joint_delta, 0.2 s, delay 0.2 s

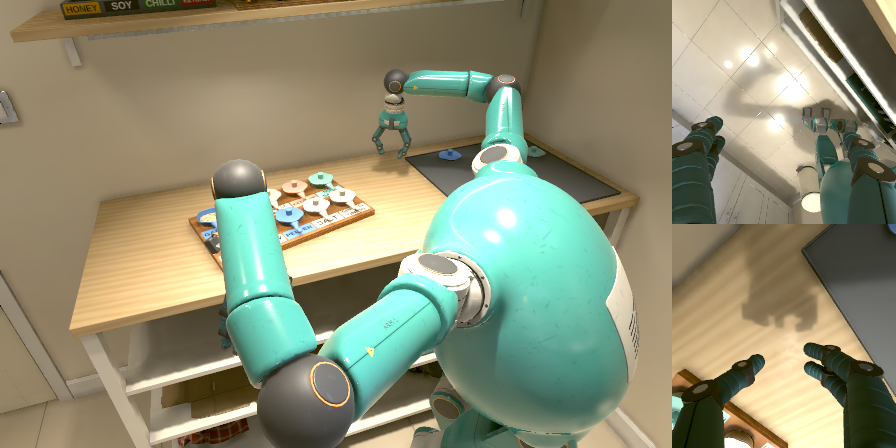R joints 95 107 -64 99 -81 89 3, 467 -498 955, 8 -9 -99, -97 -26 -5, 42, tips 0 -30 145, 12 29 147, -12 30 147. L joints 120 115 -62 127 -57 106 -45, 323 359 1056, 1 0 -100, 0 -100 0, 126, tips 0 75 145, 12 -74 147, -12 -74 147. Torso joints 390. Base. Camera -62 750 1578, 43 -71 -56, -87 -49 -4

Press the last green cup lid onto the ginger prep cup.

R452672439520567421359501t500500500i500500500m500500500 L500500500500500501501500
